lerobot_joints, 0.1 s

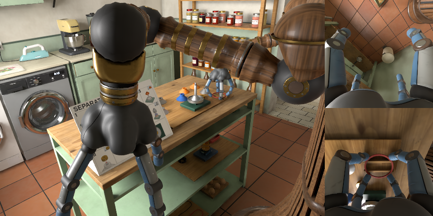R joints 94 84 -104 118 78 -81 -87, 475 -545 847, 0 0 -100, -40 92 0, 84, tips 0 -52 179, 52 0 178, 0 52 179, -52 0 178. L joints -5 105 75 123 -103 -95 -48, 374 636 1157, 13 7 -99, -30 -95 -10, 195, tips 0 110 179, 110 0 179, 0 -110 179, -110 0 179. Torso joints 285. Base. Camera 119 910 1491, 42 -79 -44, -89 -45 -6
{"right_j1.pos": 94.0, "right_j2.pos": 83.7, "right_j3.pos": -103.7, "right_j4.pos": 118.3, "right_j5.pos": 77.9, "right_j6.pos": -81.0, "right_j7.pos": -87.5, "right_grip.pos": 43, "right_thumb_x.pos": 0.0, "right_thumb_y.pos": -51.7, "right_thumb_z.pos": 178.7, "right_index_x.pos": 51.9, "right_index_y.pos": 0.2, "right_index_z.pos": 178.5, "right_middle_x.pos": 0.1, "right_middle_y.pos": 52.1, "right_middle_z.pos": 178.7, "right_ring_x.pos": -51.9, "right_ring_y.pos": 0.4, "right_ring_z.pos": 178.4, "left_j1.pos": -4.7, "left_j2.pos": 105.5, "left_j3.pos": 74.7, "left_j4.pos": 122.6, "left_j5.pos": -102.8, "left_j6.pos": -94.7, "left_j7.pos": -47.9, "left_grip.pos": 100, "left_thumb_x.pos": 0.0, "left_thumb_y.pos": 109.8, "left_thumb_z.pos": 178.8, "left_index_x.pos": 109.9, "left_index_y.pos": 0.0, "left_index_z.pos": 178.8, "left_middle_x.pos": 0.0, "left_middle_y.pos": -109.9, "left_middle_z.pos": 178.8, "left_ring_x.pos": -109.8, "left_ring_y.pos": 0.0, "left_ring_z.pos": 178.8, "t1.pos": 285.1, "forward.pos": 0.0, "left.pos": 0.0, "turn_left.pos": 0.0}

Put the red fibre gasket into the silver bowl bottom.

{"right_j1.pos": 93.9, "right_j2.pos": 84.6, "right_j3.pos": -103.8, "right_j4.pos": 118.5, "right_j5.pos": 78.5, "right_j6.pos": -80.6, "right_j7.pos": -87.2, "right_grip.pos": 36, "right_thumb_x.pos": 0.0, "right_thumb_y.pos": -46.7, "right_thumb_z.pos": 177.4, "right_index_x.pos": 44.5, "right_index_y.pos": 0.4, "right_index_z.pos": 176.3, "right_middle_x.pos": 0.0, "right_middle_y.pos": 42.8, "right_middle_z.pos": 176.6, "right_ring_x.pos": -44.6, "right_ring_y.pos": 0.2, "right_ring_z.pos": 176.5, "left_j1.pos": -4.6, "left_j2.pos": 105.6, "left_j3.pos": 74.5, "left_j4.pos": 122.5, "left_j5.pos": -102.9, "left_j6.pos": -94.7, "left_j7.pos": -47.8, "left_grip.pos": 100, "left_thumb_x.pos": 0.0, "left_thumb_y.pos": 109.8, "left_thumb_z.pos": 178.8, "left_index_x.pos": 109.9, "left_index_y.pos": 0.0, "left_index_z.pos": 178.8, "left_middle_x.pos": 0.0, "left_middle_y.pos": -109.9, "left_middle_z.pos": 178.8, "left_ring_x.pos": -109.9, "left_ring_y.pos": 0.0, "left_ring_z.pos": 178.8, "t1.pos": 283.6, "forward.pos": 0.0, "left.pos": 0.0, "turn_left.pos": 0.0}
